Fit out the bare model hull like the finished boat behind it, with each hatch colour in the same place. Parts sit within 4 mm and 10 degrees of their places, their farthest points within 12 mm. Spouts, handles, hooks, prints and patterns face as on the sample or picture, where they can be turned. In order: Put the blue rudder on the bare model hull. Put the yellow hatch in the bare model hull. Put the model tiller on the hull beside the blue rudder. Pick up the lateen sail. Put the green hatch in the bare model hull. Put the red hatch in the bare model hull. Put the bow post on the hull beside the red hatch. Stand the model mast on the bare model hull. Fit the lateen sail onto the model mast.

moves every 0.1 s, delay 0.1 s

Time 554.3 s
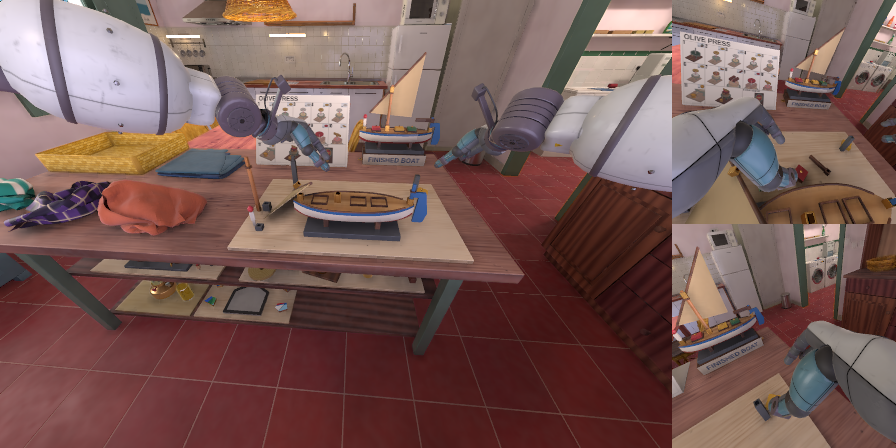C538 R583564410458574552576498565044t521514654i522602655m509555593e653520270 L494559397567574502503500400031t522478653i522407654m508446593e379489292

R499501500
R497501499499500502500
R494501499499499504500e500497499
R491501499499499506500
R488501499499499508500
R485501499498498510500
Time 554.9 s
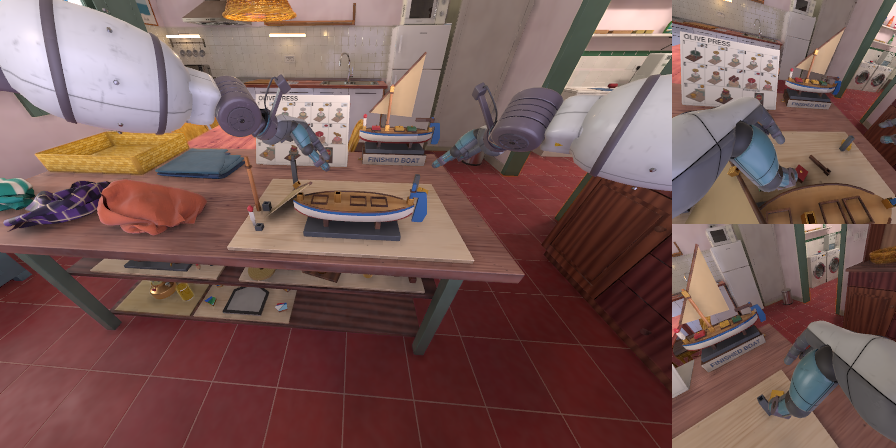C538 R581564409453573551576503565044t521514654i522602655m509555593e652520270 L494559397567574502503500400031t522478653i522407654m508446593e379489292

R482501499498498512500
R479501498498498514500e499502502
R476499497497498516500e499502502
R474496497497498518500e499502502
R473495497497498520500e499505503
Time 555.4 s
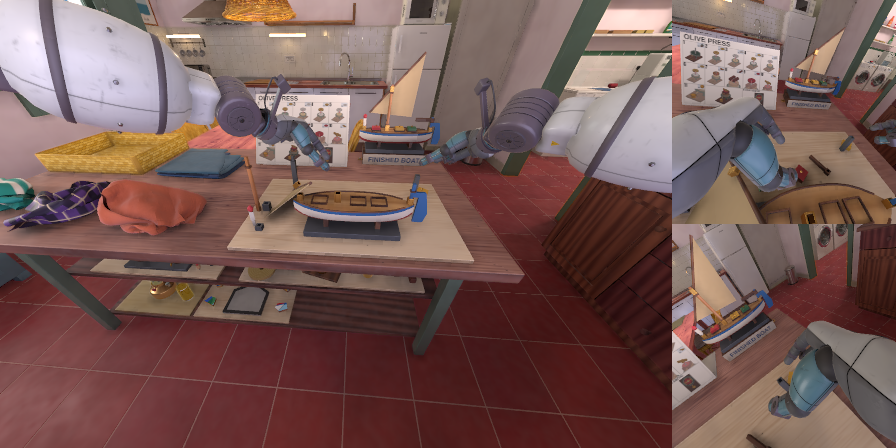C538 R570564408436562546571523567044t521514654i522602655m509555593e652521271 L494559397567574502503500400031t522478653i522407654m508446593e379489292

R472492497496498523500e500505501
R471489496496499525500e500505501
R471485497496500526500
R472482498495500527500
R474479498494500529500e500508502
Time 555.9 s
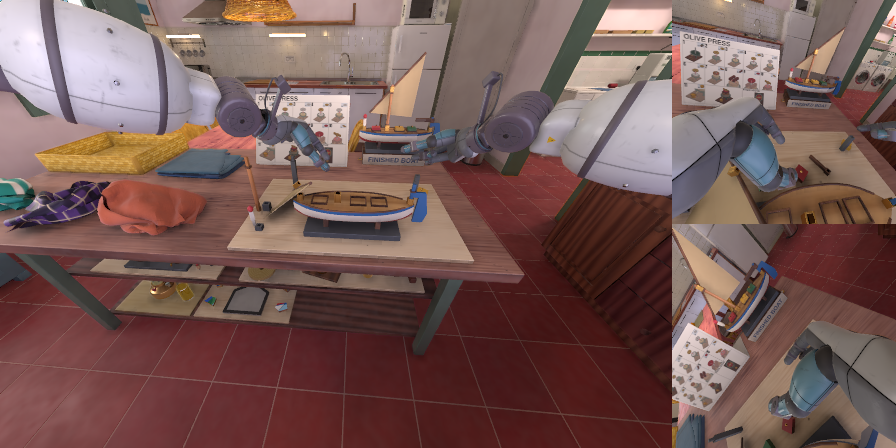C538 R553557406415533541553555565044t521514654i522602655m509555593e652524272 L494559397567574502503500400031t522478653i522407654m508446593e379489292

R476475499494501531500e499507503
R479471500494502533500e499508503
R483470502494502534500e499508503
R488466504493503534500e498508504
R492467505492504535500e499510503
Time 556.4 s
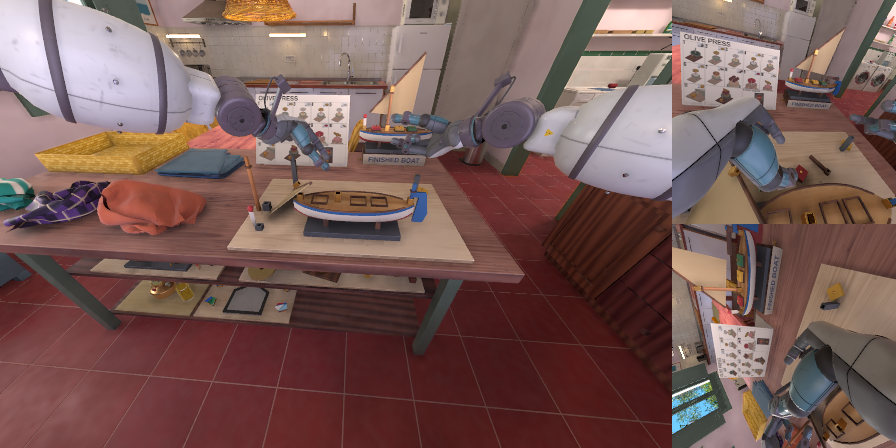C538 R540541406410487542514582556044t521514654i522602655m509555593e651528274 L494559397567574502503500400031t522478653i522407654m508446593e379489292

R496467506492505535500e499510503
R501470507492505535500e499511503
R506471509491506535500
R511474511490507535500
R514480512490508535500
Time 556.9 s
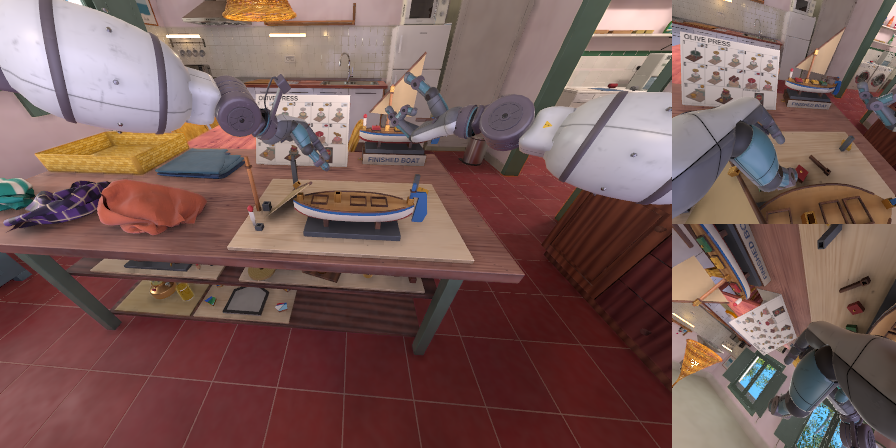C538 R541522410438445556464583542044t521514654i522602655m509555593e650532276 L494559397567574502503500400031t522478653i522407654m508446593e379489292

R519484514489509534500e497511505
R524487516489510533500e498509503
R529491517488512532500e498507503
R532493516488513531500e497505504
R535500516487514530500e497506504
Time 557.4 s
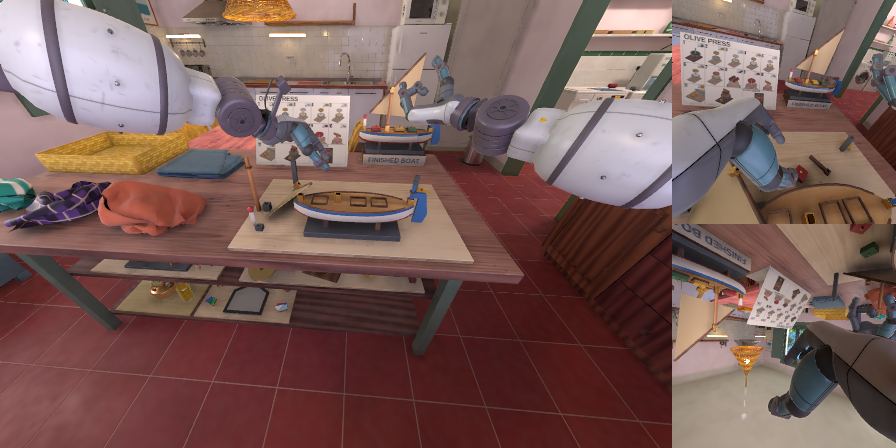C538 R554513419488436576426557537044t521514654i522602655m509555593e649537278 L494559398567574502503500400031t522478653i522407654m508446593e379489292

R537500516487515529500e497504504
R538506514486516527500e495503507
R538509511486516526500e497502504
R536512508485516525500e496501505
R533515504484515523500e495500506
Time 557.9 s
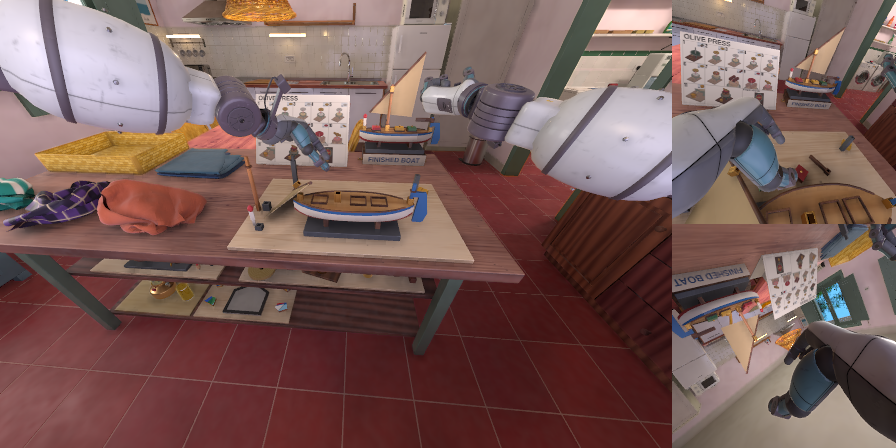C538 R576516428538464585416526548044t521514654i522602655m509555593e647538280 L494559397567574502503500400031t522478653i522407654m508446593e379489292

R528520500483514522500e496501505
R523523497482513521500e495500506
R517526494482512520500e495501506
R510525492482511519500e494501507
R505526491482509518500e494501507
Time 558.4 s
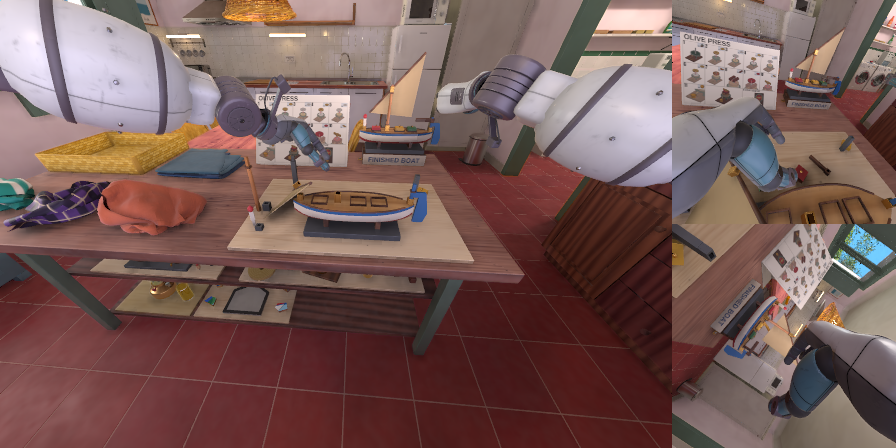C538 R591529427564511576423511563044t521514654i522602655m509555593e645539283 L494559397567574502503500400031t522478653i522407654m508446593e379489292

R500525491482507518500e493502508
R495523491483506519500e492503509
R491522493483505519500e490504511
R488519495484504518500e488504513
R484517496486503517500
